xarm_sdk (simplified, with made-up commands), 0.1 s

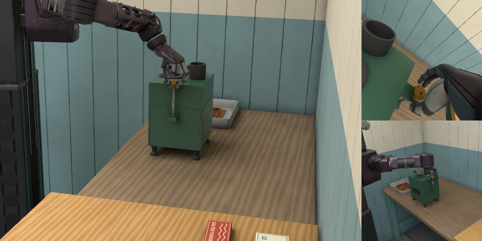R 472 -258 272, 0 0 -100, 94 -35 0, 41, tips 12 13 105, 20 66 106, 5 66 106, -8 34 54, -18 33 48. Base. Camera 513 -1968 683, -1 95 -30, 100 2 3
arm.set_servo_cartesian([472.5, -257.7, 272.5, 179.9, -0.2, 69.4])
arm.set_gripper_position(430)
arm.move_thumb(12.1, 12.7, 104.5)
arm.move_index(20.3, 66.1, 105.6)
arm.move_middle(5.4, 66.0, 105.5)
arm.move_ring(-8.4, 34.4, 53.5)
arm.move_little(-17.9, 33.2, 47.8)
base.move(0.0, 0.0, 0.0)

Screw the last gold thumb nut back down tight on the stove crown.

arm.set_servo_cartesian([475.6, -262.6, 274.2, 179.9, -0.2, 69.4])
arm.set_gripper_position(427)
arm.move_thumb(12.2, 12.1, 104.6)
arm.move_index(20.3, 65.9, 105.6)
arm.move_middle(5.3, 65.8, 105.5)
arm.move_ring(-8.4, 34.4, 54.4)
arm.move_little(-17.9, 33.2, 48.8)
